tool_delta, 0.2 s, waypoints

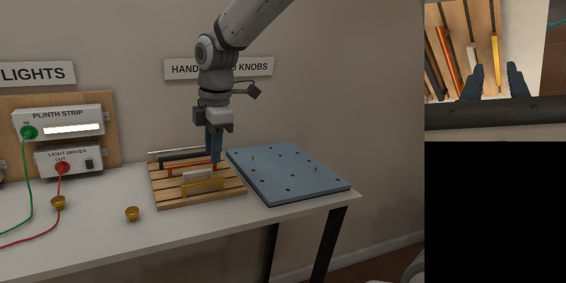R 9 286 532, 0 100 0, 32 0 -95, 32. Camera 412, 1 43 90, 100 -3 0

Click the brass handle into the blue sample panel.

R483501542499500500500
